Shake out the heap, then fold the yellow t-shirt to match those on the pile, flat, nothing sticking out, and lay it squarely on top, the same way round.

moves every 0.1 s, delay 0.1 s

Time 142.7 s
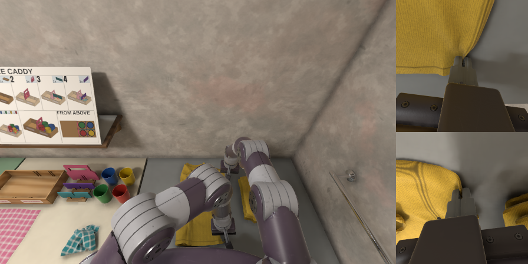C544 R538721382500600500600500491004e541612336 L526722305515598486599485499002e502599301

R487480499501499499500 L493487499500500493500
R484482499501498500500 L492489499500500493500
R482485500501498500500 L491490499500500493500
R479486500501498500500 L489491499500500493500
R478489499501498500500 L488493500500500493500
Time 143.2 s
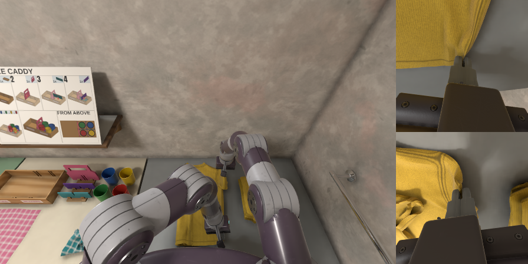C544 R530712382501600502600499494004e535603334 L523716306529595486596471499002e489596297

R478490499501498500500 L489495500500500493500
R478492499501498500500 L489495499500500494500
R477493500502497500500 L488496499500500494500
R476495500502497500500 L488497499499500494500
R476497499501498500500 L488498499499500494500e487501503
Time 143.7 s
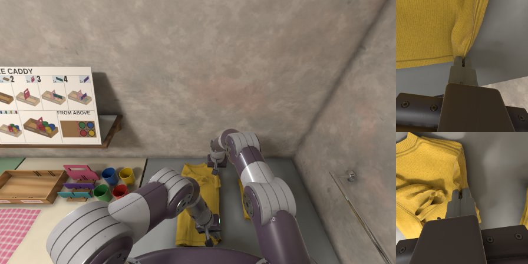C544 R518707382501600504600499498004e528600333 L517714306540591486592460500002e479596296

R476498499501498501500 L488499499500500495500e488501504
R477499500502497501500 L488499499500500495500e488503505
R477501499502497500500 L488500499500500494500e488504505
R476501499502497500500 L488501499500500494500
R477503499 L488502499500500494500
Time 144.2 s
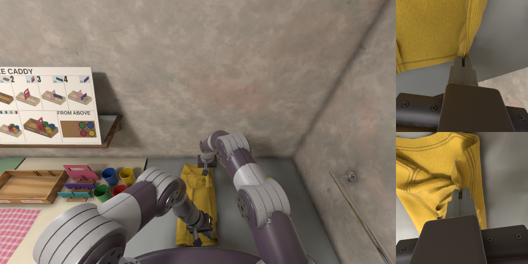C544 R506707382500600507600499503004e520602331 L511713306549586485587450500002e472597298

R478503500501498500500 L489502499500500494500
R478506500501497500500 L489505499500500494500e489509510
R479509500502497501500 L490506499500500494500
R482514499502498501500 L491508499500500496500
R486515499e495510498 L493509499501500498500e494510507
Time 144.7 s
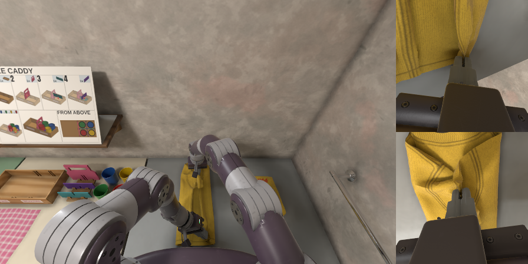C544 R495710382500600509600499507004e515606330 L506715306558580485581442500002e467601301

R490514499501499500500e493516500 L495509499e498508509
R494511499 L497507500
R498508498500499500500 L499504499
hold
hold
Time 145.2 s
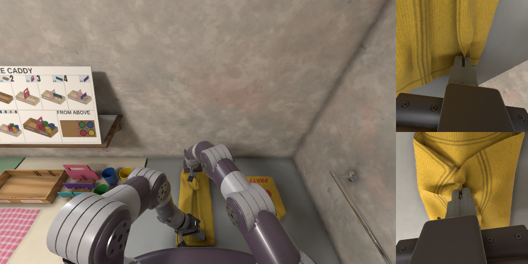C544 R490717382500600510600499508004e512613330 L503719306559579486580440500002e465605304

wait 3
R501499500
hold
hold
R501499499
hold
hold
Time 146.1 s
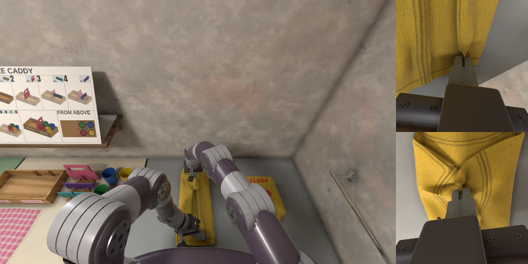C544 R491717383500600510600500508004e513613330 L503719306559579486580440500002e465605304

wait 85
R502500499
R504500499 L501500499
R507500499 L502500499e502501505
R508500500 L502500499e503500507
R509501500 L502500499e503500506
R509501499e503502501 L503500499e503501505
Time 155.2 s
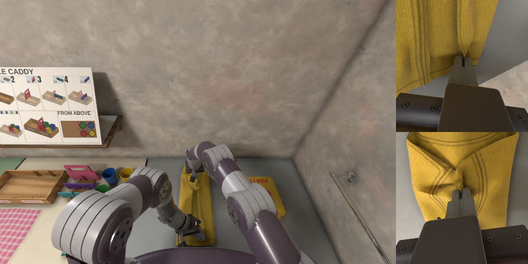C544 R493719383500600510600500508004e514614331 L504720306559579486580440500002e466606306

R507500499 Le502500504
R505500499 L501499499
hold
hold
hold
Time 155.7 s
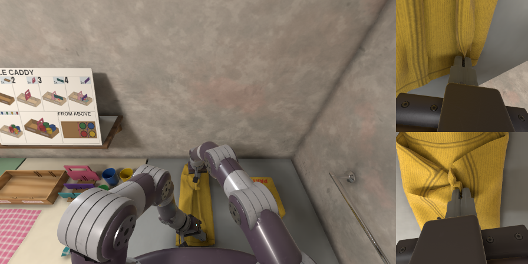C544 R496719383500600510600500508004e516614331 L504721306559579486580440500002e467606306

R495499499 L498499499
R490499499 L496499499
R488499499 L495499499
R489499499500500500510 L495499500500500500510
R492499500 L497498500499500500509
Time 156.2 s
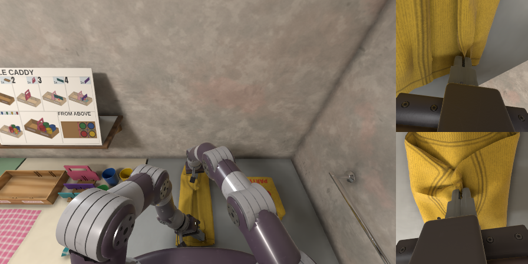C544 R491719383500600510600499508014e513616330 L503721306559579486580440500013e466606307

R495499500501500500513 L499498499500500500510
R495499499 L500497499500500500500
R494497499 L499496499
hold
hold
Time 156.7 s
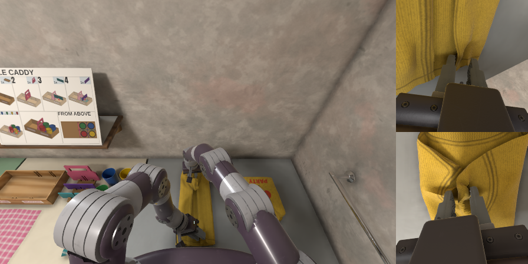C544 R489719383500599510600499508027e512616329 L502719306559579486580440500023e465605307

R500499499
hold
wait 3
R499490499500500500503 L496492500500500500503
R497480499499500501506 L490484500501500501507
R497473499 L483478502501500502500
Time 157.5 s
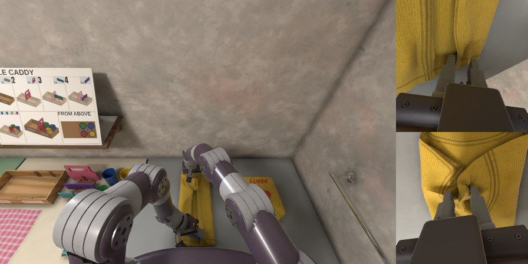C544 R488718383500599510600499508030e511615329 L501718306559579486580440500024e464604307

R500472498499500500503 L478475505502500504503
R507474496500501500500 L474475511502499508500
R514479494 L472477517503498512504
R521482493499501500500 L471479523503498513500
R525485491499501500504 L471481528503499514503
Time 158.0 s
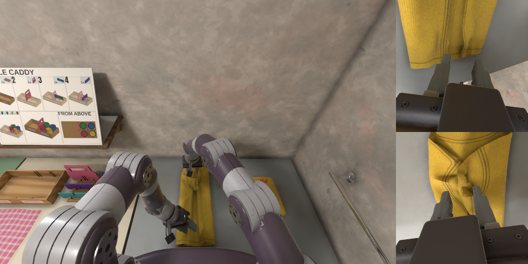C544 R491704381499600510600500508036e515600328 L488705312549587491587451499037e457586305

R527487491499502500500 L473483531503499514500
R528489490 L475485533503498514500
R526490490499501500500 L479488533503498513500
R523491491 L483490533504499511500
R520492492500502499500 L486492533504499510500
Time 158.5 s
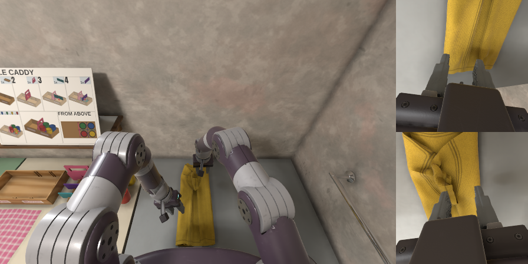C544 R505698377499600509600501505040e522589327 L475698329528596496596472499040e456575311

R519492492500502499503 L487493534504499509503
R518493493 L488493536504499508500
R518493493499501500500 L489493538504500507500
R517494492499502500500 L491494538504500507500
R516494493500502500500 L492495539504499508500
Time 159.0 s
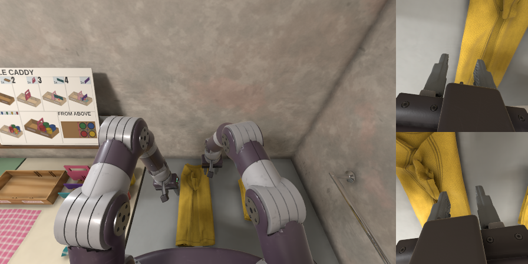C544 R514695373499600508600501503043e528584325 L468694348514599502599486499043e457573320

R516495493500502500500 L493496541504499508500
R515496493 L495496541504499507500
R513498494 L497497535503500506500
R509499496500501499500 L498498525503500505500
L499499513
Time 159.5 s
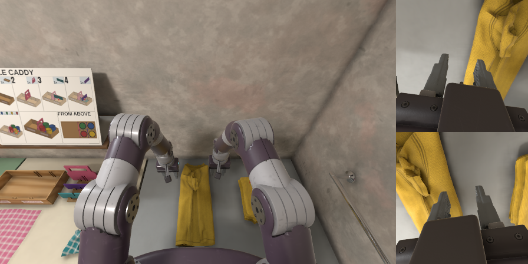C544 R522693370499600508600501500043e531581324 L465693368501600508600499499043e459578325

R501498498
hold
R500499499
hold
hold
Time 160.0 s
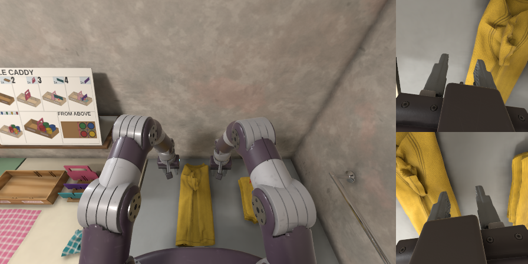C544 R523693370500600508600500500043e532580324 L465693370500600509600500499043e459578325

L501499499
hold
hold
hold
R499500500500496501500 L500499497500503500500
R497500501500492501497 L500499496500506500500
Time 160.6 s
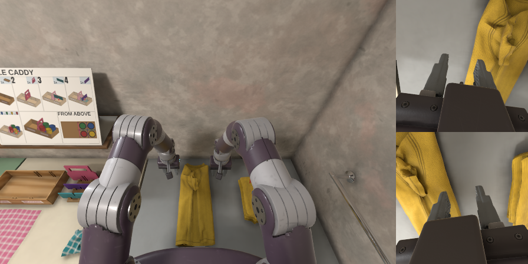C544 R522693370500600508600500502043e532581324 L465693370500600509600500498043e460578325

R495501502501488501500 L500498493500509500500
R493502503501484500500 L499498491500512500500
R493503503501483500500 L499498490500513500500
R493503503501482501500 L499498490500513500500
R493504503501482501500 L500498490500513499500
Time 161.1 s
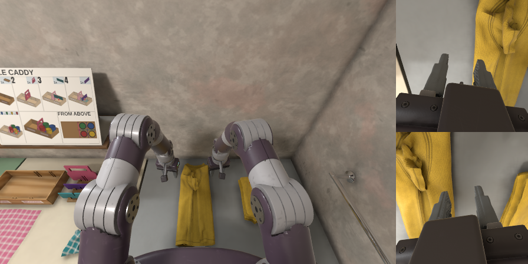C544 R519695372496600509596501529040e531583325 L465692366502600509597500477043e459576323

R494504503501483501497 L500498489500513499500
R494505502500483501500 L500498489501513500500
R493505502501482501500 L500499488500513500500
R493505502501482501500 L500499488500513500500
R494506502501483501500 L500499487500513500500
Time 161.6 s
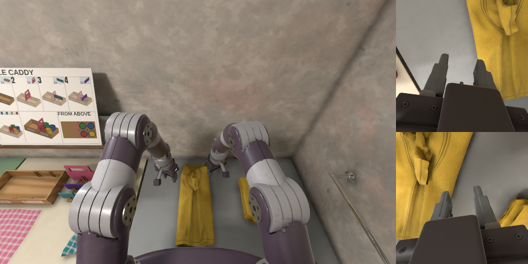C544 R515698374492599508581502558037e530586327 L465692361506599509589499455043e458574321

R494506502501483501500 L500499487500513500500
R494506502501483501497 L500499487500513500500
R494507501501482501500 L500499487500513500500
R494506501501483501500 L500499487500513500500
R494507501501484501500 L501499486501514500500
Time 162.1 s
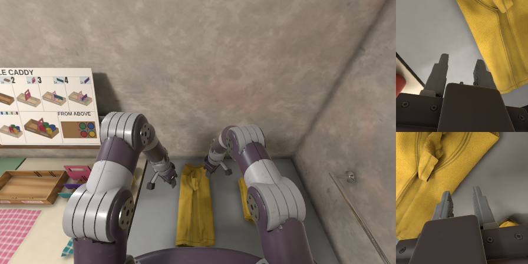C544 R512701375488599506561502579034e530590329 L465692355508599508577499436043e457572320

R494507501501485501500 L501500486501515499500
R494507500502486501500 L501501486501516499500
R494508501502487501500 L502502485502517500500
R494509501502489502500 L503503485502518500500
R495510501502489502497 L503504484502518500500
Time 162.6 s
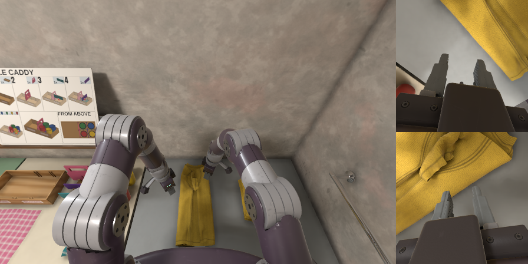C544 R509706376485599505538501592034e529595330 L466693348511599508555500417043e456571316

R495511501502489502497 L503506484502518499500
R495511501502488501500 L504507483502518499500
R495511500502488501500 L505507483502517500500
R495512500502488502500 L505508482503518500500
R495512500502489502500 L505508482502518499500
